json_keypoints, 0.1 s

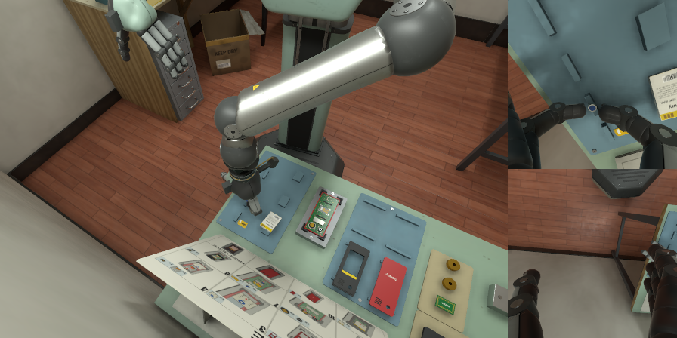R 401 -291 286, 0 0 -100, 0 100 0, 126, tips 0 -75 145, 23 74 147, 0 74 147, -23 74 147. L 543 -10 9, 0 0 -100, 64 77 0, 13, tips 0 16 129, 23 -100 131, 0 -14 130, -23 -103 129. Base. Camera 825 151 660, -49 -23 -84, -36 93 -5
{"right": {"points": [401.3, -290.7, 406.2, 401.0, -363.6, 286.1, 401.1, -217.5, 286.3], "thumb": [0.0, -75.3, 145.1], "index": [23.0, 73.7, 146.7], "middle": [0.0, 73.7, 146.7], "ring": [-23.0, 73.7, 146.7]}, "left": {"points": [543.3, -9.5, 129.0, 553.4, 3.0, 8.9, 532.3, -22.2, 9.0], "thumb": [0.0, 16.2, 128.9], "index": [23.0, -100.1, 131.4], "middle": [0.0, -14.3, 130.1], "ring": [-23.0, -102.6, 129.1]}, "base": [0.0, 0.0, 0.000]}

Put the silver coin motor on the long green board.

{"right": {"points": [401.4, -290.7, 406.1, 401.1, -363.6, 286.0, 401.2, -217.5, 286.3], "index": [23.0, 73.6, 146.8], "middle": [0.0, 73.6, 146.8], "ring": [-23.0, 73.6, 146.8]}, "left": {"points": [543.3, -9.7, 128.9, 551.5, 0.7, 8.9, 534.2, -20.1, 9.0], "thumb": [0.0, 12.2, 128.9], "index": [23.0, -102.7, 129.0], "middle": [0.0, -10.8, 130.2], "ring": [-23.0, -102.8, 129.5]}}
